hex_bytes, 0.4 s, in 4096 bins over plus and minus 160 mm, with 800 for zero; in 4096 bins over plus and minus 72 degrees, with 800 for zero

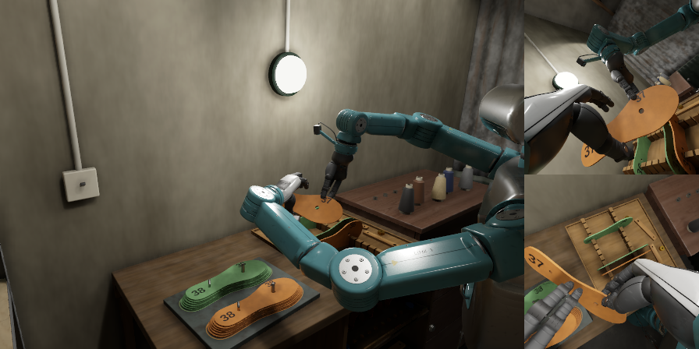R 181 378 991, -46 72 -52, 31 68 66, 0, tips 15 41 124, 24 54 126, 6 55 125. L 103 384 968, 32 69 64, -35 72 -60, 83, tips 15 2 124, 24 -96 125, 7 -96 126. Base. Camera 614, 0 30 95, 100 0 0

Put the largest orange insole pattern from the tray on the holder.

800800800800800800FFF8008008008008008008008008007FA80583D8007F57F623C800800800800800800800800800800800800
